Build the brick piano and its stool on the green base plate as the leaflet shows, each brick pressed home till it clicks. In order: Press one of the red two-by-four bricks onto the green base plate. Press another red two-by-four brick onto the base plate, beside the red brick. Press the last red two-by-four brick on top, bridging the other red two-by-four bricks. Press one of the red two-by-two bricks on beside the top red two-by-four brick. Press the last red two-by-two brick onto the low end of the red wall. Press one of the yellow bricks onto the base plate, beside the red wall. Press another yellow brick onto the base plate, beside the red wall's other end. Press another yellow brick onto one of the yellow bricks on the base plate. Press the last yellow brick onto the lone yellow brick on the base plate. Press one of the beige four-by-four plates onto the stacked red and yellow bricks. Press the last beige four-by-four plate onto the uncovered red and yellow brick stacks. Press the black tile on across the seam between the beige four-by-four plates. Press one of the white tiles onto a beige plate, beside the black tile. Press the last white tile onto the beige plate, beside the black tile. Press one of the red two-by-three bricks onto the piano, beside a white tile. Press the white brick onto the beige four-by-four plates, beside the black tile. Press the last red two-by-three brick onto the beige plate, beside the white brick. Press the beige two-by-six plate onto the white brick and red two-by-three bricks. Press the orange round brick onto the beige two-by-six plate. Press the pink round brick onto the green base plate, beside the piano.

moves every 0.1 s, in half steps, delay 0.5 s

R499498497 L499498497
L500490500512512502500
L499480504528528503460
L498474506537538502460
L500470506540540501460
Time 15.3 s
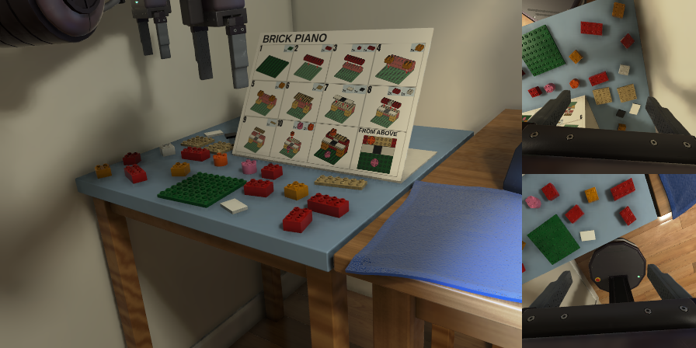C521 R479532440500600500551500414110e452495355 L434531537500600500449500586110e397494456

L501478504530530499500
L500490500513514500460
L501498498502502501460
L503500499500500500468
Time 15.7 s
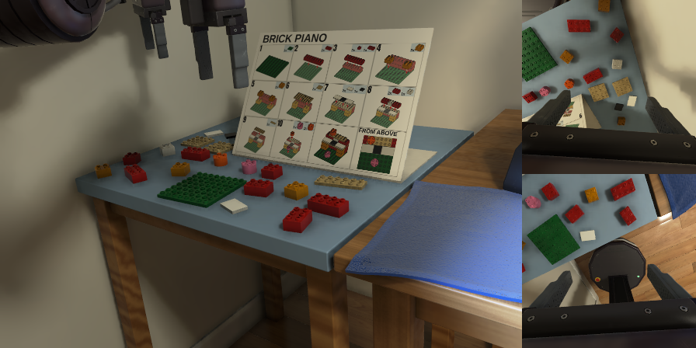C521 R479532441500600500551500414110e452495355 L434527538500599517465484592110e390495452

L501498498
hold
hold
hold
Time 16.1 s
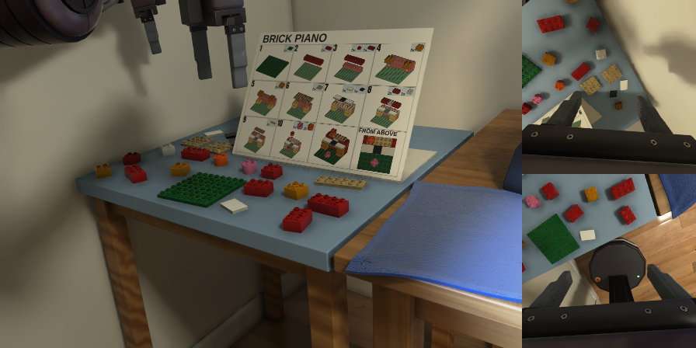C521 R479532440500600500551500414110e452495356 L434525539503595530478471593072e384495449

hold
hold
hold
hold
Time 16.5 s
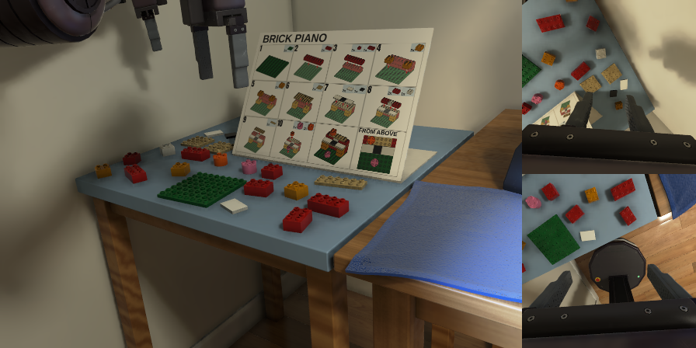C521 R479532441500600500551500414110e452495356 L434525539503595530478472593046e384495449

L497496495
hold
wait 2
B500500499
B501500491
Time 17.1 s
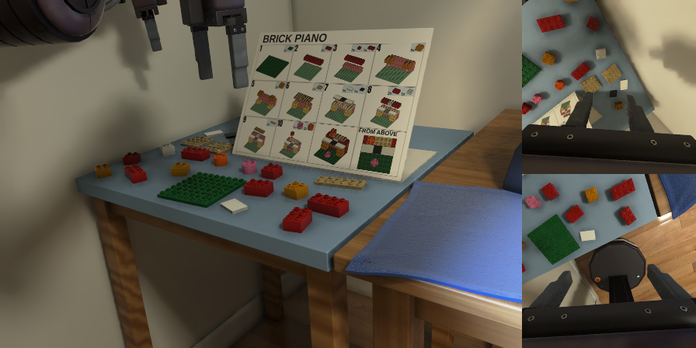C521 R479532440500600500551500414110e452495356 L434525539503595530478472593046e384495449

B502499477
R501500496 B503498461
B504498448
B505497439
B506497433
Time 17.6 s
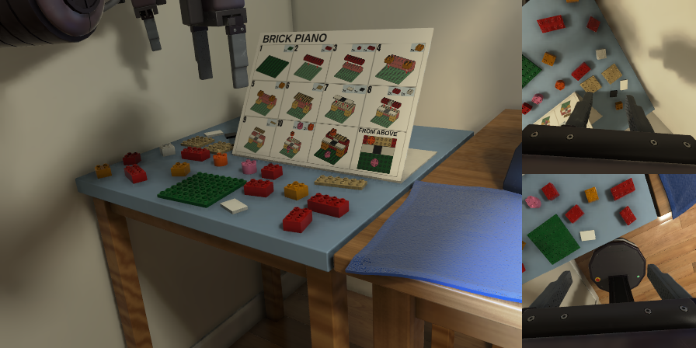C521 R479532440500600500551500414110e452495355 L434525539503595530478472593046e384495448

B506497430
B506497431
B505497437
B504497445
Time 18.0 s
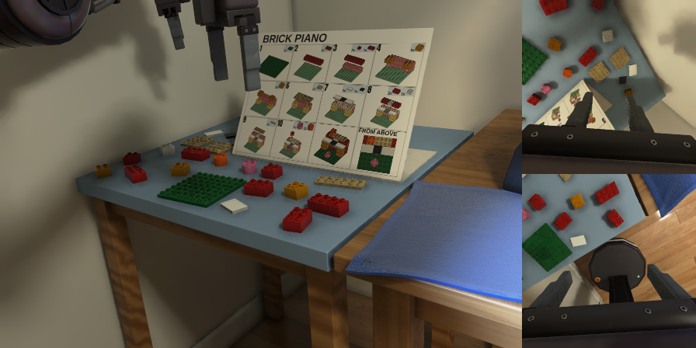C521 R486532432500600500541500409110e450495351 L452525535506595529488472595046e393495450

B503498456
B503499470
B502500485
hold
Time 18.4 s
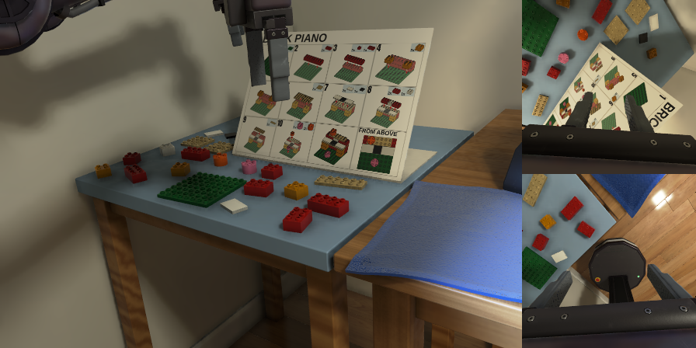C521 R497532414500600500521500402110e445495342 L485525521512595527508472596046e410495451

hold
hold
hold
hold
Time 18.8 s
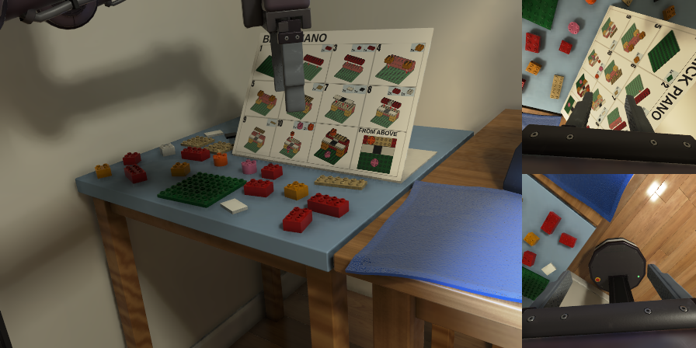C521 R502532401500600500508500400110e441495336 L505524508516595526521471593046e421495450

hold
hold
hold
L499508502508510494500
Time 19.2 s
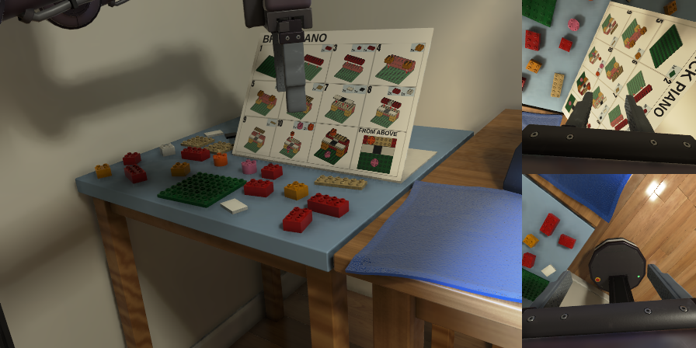C521 R502532401500600500507500400110e441495336 L506525509516595525522472593046e422495450

L501518503516522489500
L503522503523534480500
L506520502527540475500
L504518499523534480500
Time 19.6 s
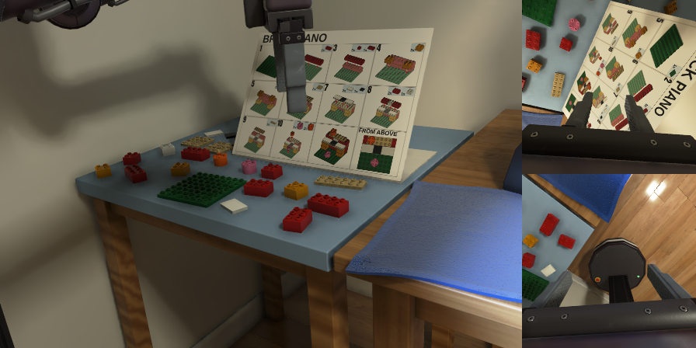C521 R503532400500600500507500400110e441495336 L506525508516595525522472593046e422495450

L503514497515522486500
L503508499507512492500
hold
L499498497500500500500
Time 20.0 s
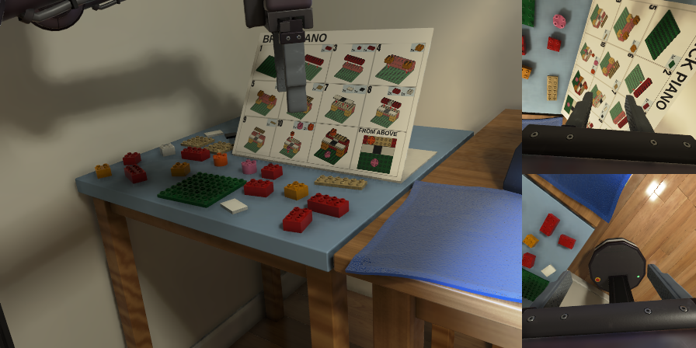C521 R503532400500600500507500400110e441495336 L507528509528591532533460586046e414495448

hold
hold
Le491494527
L498498499e480488554
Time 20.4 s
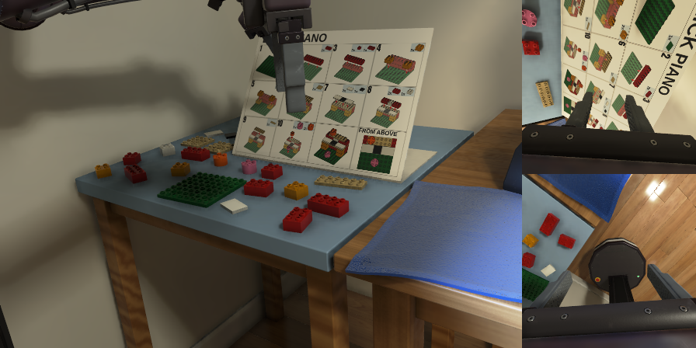C521 R502532400500600500507500400110e441495336 L508532510544582536542446573046e405493446

Le475482568
Le479478569
Le481474570
Le485470571
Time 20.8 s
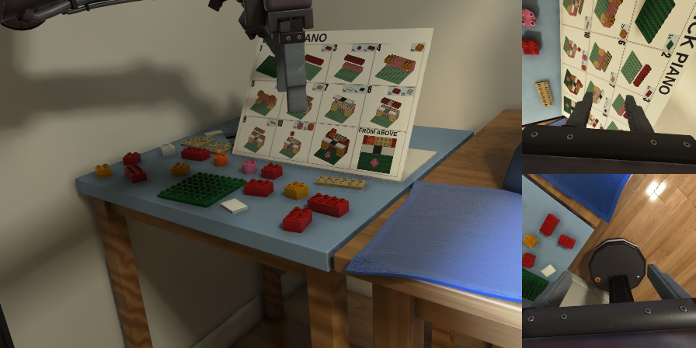C521 R503532400500600500507500400110e441495336 L508532509544582536542446573046e405493445

Le489466572
Le493462571
Le497456573
L499498497e503450575
